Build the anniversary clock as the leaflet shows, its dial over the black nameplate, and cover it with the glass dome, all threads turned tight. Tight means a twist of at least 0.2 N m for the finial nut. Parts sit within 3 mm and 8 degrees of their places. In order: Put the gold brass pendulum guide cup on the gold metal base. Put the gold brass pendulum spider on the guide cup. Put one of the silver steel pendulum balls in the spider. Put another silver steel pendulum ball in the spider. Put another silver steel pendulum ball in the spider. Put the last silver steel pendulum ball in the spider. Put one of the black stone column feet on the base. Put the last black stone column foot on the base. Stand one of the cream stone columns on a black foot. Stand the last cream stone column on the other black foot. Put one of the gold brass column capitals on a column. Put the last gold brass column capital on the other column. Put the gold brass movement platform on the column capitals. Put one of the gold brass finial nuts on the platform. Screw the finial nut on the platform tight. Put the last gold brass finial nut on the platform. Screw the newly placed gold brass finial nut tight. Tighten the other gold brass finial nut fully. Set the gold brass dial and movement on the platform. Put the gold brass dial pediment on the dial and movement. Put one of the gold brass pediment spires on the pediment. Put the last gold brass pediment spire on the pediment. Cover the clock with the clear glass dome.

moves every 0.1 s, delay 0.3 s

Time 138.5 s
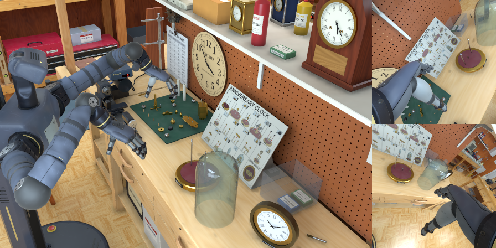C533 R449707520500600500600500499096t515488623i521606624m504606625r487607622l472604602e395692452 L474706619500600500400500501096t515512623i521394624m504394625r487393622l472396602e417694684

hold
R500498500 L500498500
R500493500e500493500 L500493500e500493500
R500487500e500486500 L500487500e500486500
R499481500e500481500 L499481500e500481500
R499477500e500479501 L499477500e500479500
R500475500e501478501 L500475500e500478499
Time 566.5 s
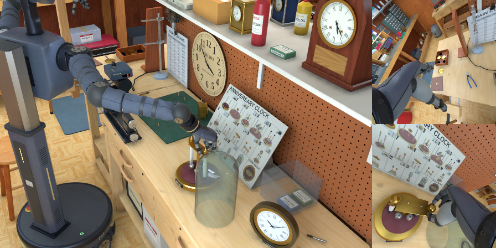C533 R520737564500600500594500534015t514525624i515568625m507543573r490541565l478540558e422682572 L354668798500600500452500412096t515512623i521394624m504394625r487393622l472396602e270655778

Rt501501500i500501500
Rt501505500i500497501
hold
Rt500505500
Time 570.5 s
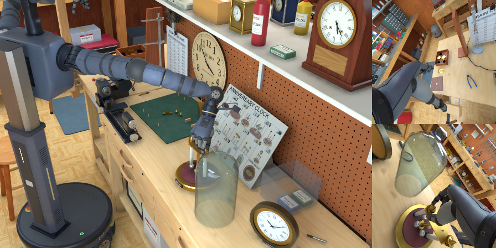C533 R520738564500600500455500411015t514525625i515566626m507545563r490542556l478542551e454668600 L355668798500600500452500412096t515512623i521394624m504394625r487393622l472396602e270656778

Rt501501499m500498507l500499504
Rm499499507l501498504
Rm499500502r500500502l500499504
R500499500500495500500m500500502r500500502l501499504
R500499500500478500500m500500502r500500502
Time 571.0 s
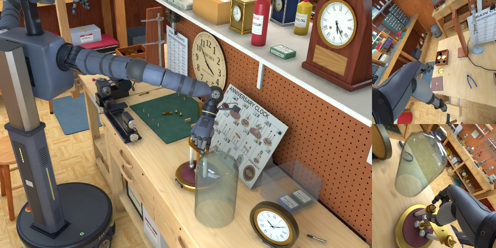C533 R520738564500600500455500411016t515525624i515569626m507544569r490540561l478540554e454668600 L355668798500600500452500412096t515512623i521394624m504394625r487393622l472396602e270656778

R500499499500462499500m500500502r500500502
R499499499500455499500m500500502r500500502l500500501
R499499500500451500500
R500499501500450500500
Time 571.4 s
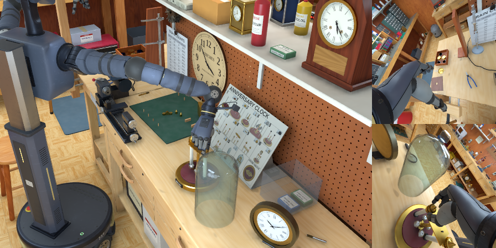C533 R520738564500600500469500405015t515525624i515569626m506543572r490541564l479539559e451664597 L355668798500600500452500412096t515512623i521394624m504394625r487393622l472396602e270656778

R500500501501450500500m500501501r500500501
R500500500501455500500
R500500499500460499500
R500499499500463499500
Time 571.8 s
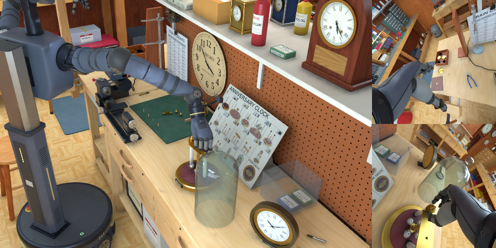C533 R520738564500600500540500408016t515525624i515569626m506543574r490541565l479539559e438652588 L354668798500600500452500412096t515512623i521394624m504394625r487393622l472396602e270656778

R500499500500466500500
R501500500500468500500
R501500499500468500500
R500500499500467500500
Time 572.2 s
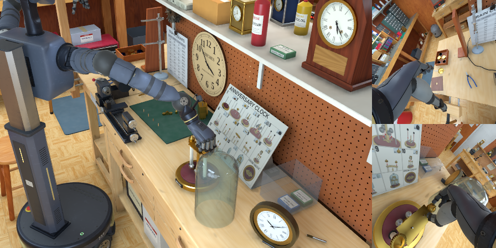C533 R520738564500600500587500450016t515526624i515569626m506544574r490540566l479539559e427653579 L355668798500600500452500412096t515512623i521394624m504394625r487393622l472396602e270656778

R500500500500466500500
R500500501499466499500
R500500501499463499500e516543508
R500500500499459500500e533535518
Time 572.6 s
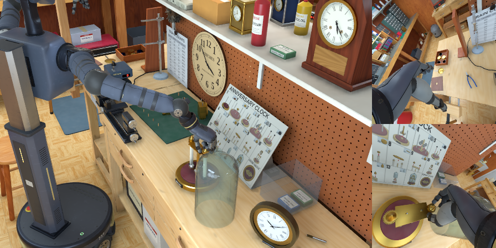C533 R520738564500600500600500497016t515526624i515569626m506544574r490540566l479539559e419670571 L355668798500600500452500412096t515512623i521394624m504394625r487393622l472396602e270656778

R500501500500469501500
R500500501500486500500
R499499500
Ri500498499
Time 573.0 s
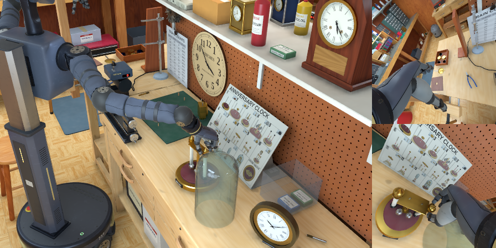C533 R520738564501600500583499556016t515526624i515569626m506544574r490540566l479539559e430688577 L355668798500600500452500412096t515512623i521394624m504394625r487393622l472396602e270656778

Rt500504501i500494500
hold
Rt500504500
Rt500506500i500501500
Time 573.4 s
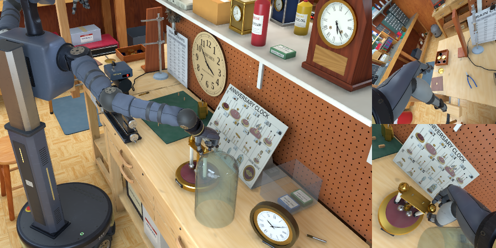C533 R520738564501600500579499561015t515525624i515568625m506544574r490540566l479539559e430688577 L354668798500600500452500412096t515512623i521394624m504394625r487393622l472396602e270656778

Rt500505498i500494498m500500499
Rt500510497i501489497m500500497r500500497l500501498
Rt501513496i502484495l501500497
Rm500500497r500500497l501501497
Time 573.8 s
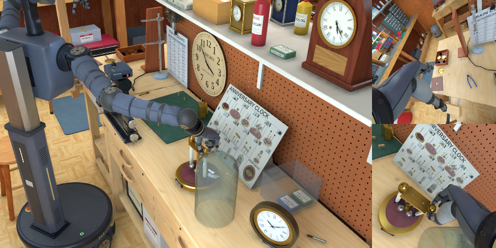C533 R520738564501600500579499561011t515529625i515566626m506544575r490540566l479539559e430688577 L355668798500600500452500412096t515512623i521394624m504394625r487393622l472396602e270656778

R500500499500511501500m500500497r500500497l501501498
R500499499500529500500m500500497r500500497l501500498e471490482
R500499500500539499500i502487496m500500497l500500498e468468480
R499499500500538499500m500500497r500500497l500500498
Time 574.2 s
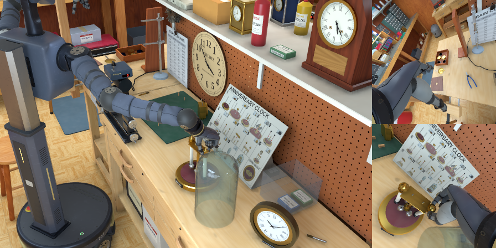C533 R520738564501600500579499561009t515529624i515563625m507544572r490540563l479539557e430688577 L355668798500600500452500412096t515512623i521394624m504394625r487393622l472396602e270656778

R499500499500536500500
R500500499500534500500m500500497r500501497l500501498
R500499500500533500500e513450515
R499499500501532500500m500500497l500501498
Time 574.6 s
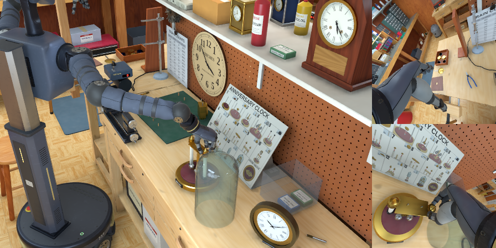C533 R520738564500600500599500516009t515529624i515563625m507544568r490540560l479540554e420677571 L354668798500600500452500412096t515512623i521394624m504394625r487393622l472396602e270656778

R500500499501532499500m500500497r499501498
R500500499500534500500
R499499500500536500500
R500500499500539500500
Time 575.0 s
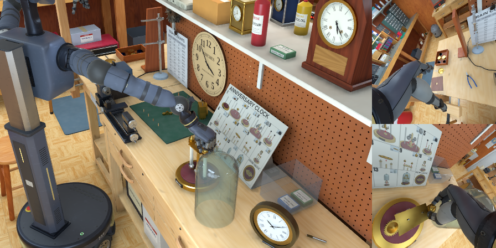C533 R520738564500600500594500466009t515529624i515563625m507544565r490541557l479541552e424657576 L355668798500600500452500412096t515512623i521394624m504394625r487393622l472396602e270656778

R500499499500544500500
R499499499500549500500
R499500499500551500500
R499499499500549500500
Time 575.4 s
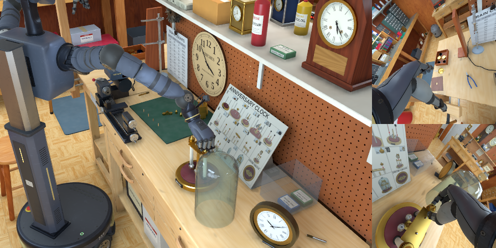C533 R520738564500600500563500422010t515529625i515563625m507544563r490542556l478541551e435648587 L355668798500600500452500412096t515512623i521394624m504394625r487393622l472396602e270656778

R500499500500547500500
R499499500500540500500
R498500500500523500500t505514496i502488497m500501500r500501499l500501499
hold
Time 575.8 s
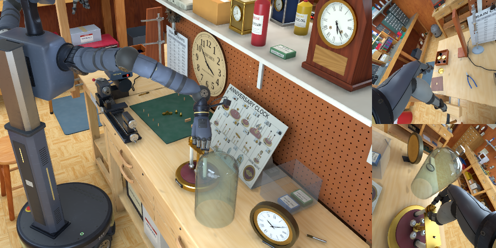C533 R520738564501600500493500400010t513528625i515562625m507544563r490542556l478541551e447656595 L355668798500600500452500412096t515512623i521394624m504394625r487393622l472396602e270656778

R499499500
hold
hold
Rt504510498i501493498
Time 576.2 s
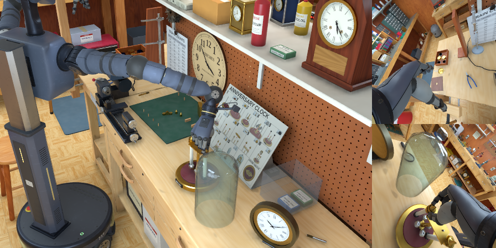C533 R520738564501600500456500410010t512528624i516562625m507545562r490542556l478542551e454666601 L355668798500600500452500412096t515512623i521394624m504394625r487393622l472396602e270656778

Rt501502500i500498500
Rt500499500i500501500
Rt500498500i499502500
Rt500497500i500504500
Rt501497500i500504500
hold
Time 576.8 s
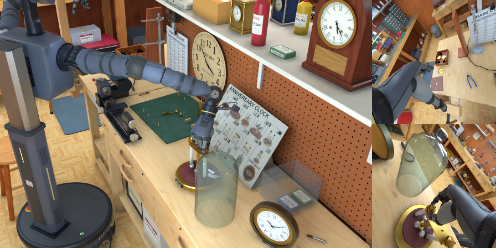C533 R520738564501600500457500410012t513527625i516563626m507545563r490543555l478542551e454666601 L355668798500600500452500412096t515512623i521394624m504394625r487393622l472396602e270656778

Rt501500500i499502500m500499505r500500503l500499501
Rt501501500m500499506r500499503l501497503
Rm499500506r500498507l500498505
R500500500500494500500m499501504r500499504l501497505
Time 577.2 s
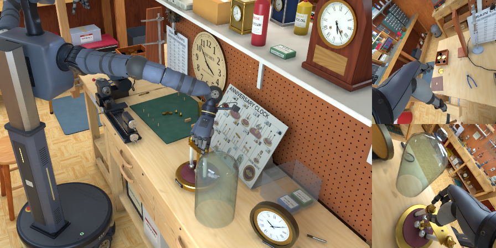C533 R520738564501600500457500410017t513524625i516567626m507545563r490543555l478542551e454666601 L355668798500600500452500412096t515512623i521394624m504394625r487393622l472396602e270656778

R500500500500477500500t501501500m499501503l501499505
R500499499500462500500m500500502r500500502l501500504
R499499499500454500500m500500502
R499499500500452500500m500500502r500500502
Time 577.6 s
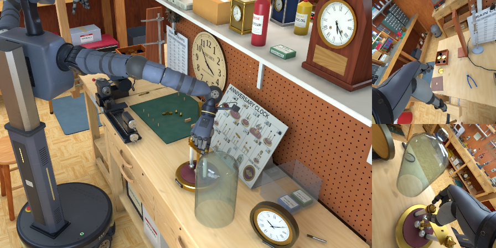C533 R520738564500600500460500408017t514524625i515568626m506545569r490541561l478539555e453665600 L355668798500600500452500412096t515512623i521394624m504394625r487393622l472396602e270656778

R499499501500451500500r500500502l500500501
R500500501500451500500m500500502r500500502
R500500500500456500500
R500499500500461500500m500499501r500499501
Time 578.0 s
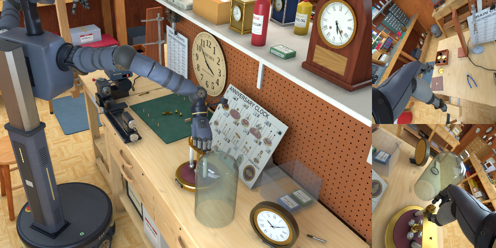C533 R520738564500600500524500403016t515525625i515569626m506545572r490541563l479539559e442651592 L354668798500600500452500412096t515512623i521394624m504394625r487393622l472396602e270656778

R500499499501464499500m500499501
R500500499501467499500
R501500499500469500500
R501500500499469500500
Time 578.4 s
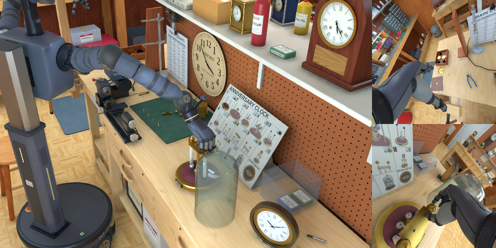C533 R520738564499600500580500440016t515526625i515569626m506544573r490541565l478539560e431649584 L355668798500600500452500412096t515512623i521394624m504394625r487393622l472396602e270656778

R500500500500467500500
R499500500500466500500
R500500500500464500500
R500500501499461500500e520539508
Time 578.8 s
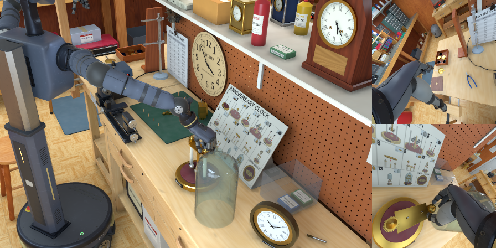C533 R520738564500600500599500484015t515526625i515569626m506543574r490540566l479539560e421663573 L355668798500600500452500412096t515512623i521394624m504394625r487393622l472396602e270656778

R500500501499460500500
R500500500500473500500
R500500500500490500500
R499499500
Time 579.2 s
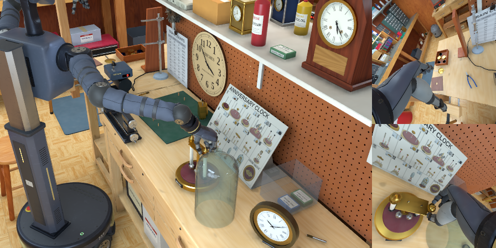C533 R520738564500600500593500538015t515526625i515569626m506543574r490540566l479539560e423682572 L354668798500600500452500412096t515512623i521394624m504394625r487393622l472396602e270656778

Rt500504500i500494500
Rt500506500i500493500
Ri500492500
Rt500501500i500495499
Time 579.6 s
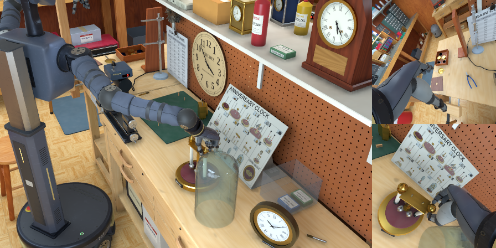C533 R520738564500600501581500559015t515526625i515569626m506543574r490540566l479539560e430686576 L355668798500600500452500412096t515512623i521394624m504394625r487393622l472396602e271656778

Rt500506498i501492497m500500499l500500499
Rt501510497i502490497m500500497r500500497l501500497
R500501499500502500500
R500500499500516500500m500500497r500500497
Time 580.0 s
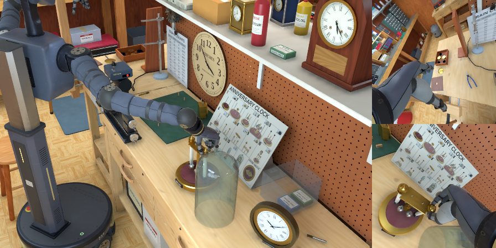C533 R520738564500600500581500559011t515528625i515564626m506543574r490540566l479539560e430686576 L355668798500600500452500412096t515512623i521394624m504394625r487393622l472396602e271656778

R500500499500534500500t501509498m500500497r500500497l501500498
R499500499500539499500t501509498m500500497l500500498e472472485 Le500500501
R499500500500536499500
R499500500500534500500t503508498m500500497r500500497l500500498
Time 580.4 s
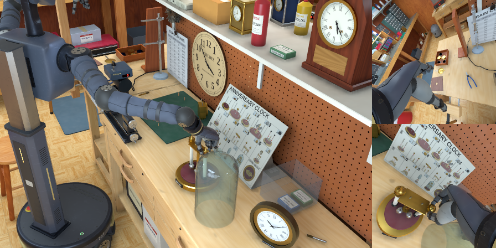C533 R520738564500600500590500544010t515528624i516563626m506544571r490540563l479539557e427685574 L355668798500600500452500412096t515512623i521394624m504394625r487393622l472396602e271656778

R500500500500533500500
R500500500500532500500t505508498m500500497r500501498l501501498
R500500501500532500500
R500500502500533500500m500501498r500501499l500501499
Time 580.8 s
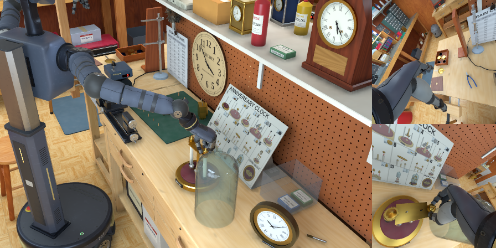C533 R520738564500600500600500490009t512529624i516564626m506544567r490540560l479539554e419670571 L355668798500600500452500412096t515512623i521394624m504394625r487393622l472396602e271656778

R500500503500536500500
R501500503501538500500
R502500503500542500500t506507499m500500499r499501499l500501499
R502500502500548500500
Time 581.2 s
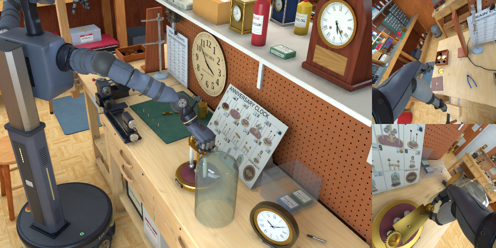C533 R519738563500600500583500444008t512530624i516562626m506544565r490540558l479540553e427652579 L355668797500600500452500412096t515512623i521394624m504394625r487393622l472396602e271656778

R503500503500550500500
R503501503500550500500t509508498i500495498r500502499
R503501502500549500500
R503501501501546500500
